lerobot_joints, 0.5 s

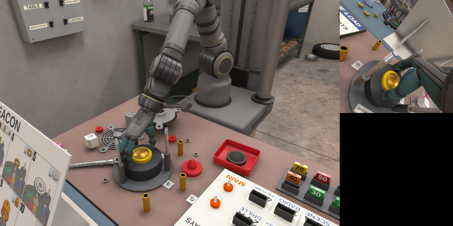R joints 20 16 34 111 -47 27 52, 530 70 57, -1 -2 -100, 100 -9 0, 63, tips 13 2 105, 20 77 105, 5 78 105. Torso joints 487. Base. Camera 852 441 470, -65 -55 -52, -64 77 -2
{"j1.pos": 20.1, "j2.pos": 16.4, "j3.pos": 34.5, "j4.pos": 110.7, "j5.pos": -46.7, "j6.pos": 26.7, "j7.pos": 52.3, "grip.pos": 79, "thumb_x.pos": 12.6, "thumb_y.pos": 1.6, "thumb_z.pos": 104.5, "index_x.pos": 20.0, "index_y.pos": 77.3, "index_z.pos": 105.3, "middle_x.pos": 5.3, "middle_y.pos": 78.0, "middle_z.pos": 105.0, "t1.pos": 486.7, "forward.pos": 0.0, "left.pos": 0.0, "turn_left.pos": 0.0}

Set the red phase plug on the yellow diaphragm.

{"j1.pos": 23.2, "j2.pos": 4.6, "j3.pos": 42.2, "j4.pos": 106.9, "j5.pos": -28.5, "j6.pos": 38.7, "j7.pos": 41.0, "grip.pos": 77, "thumb_x.pos": 12.7, "thumb_y.pos": 1.8, "thumb_z.pos": 104.6, "index_x.pos": 20.1, "index_y.pos": 77.4, "index_z.pos": 105.3, "middle_x.pos": 5.3, "middle_y.pos": 76.7, "middle_z.pos": 105.0, "t1.pos": 486.8, "forward.pos": 0.1, "left.pos": -0.1, "turn_left.pos": 0.0}
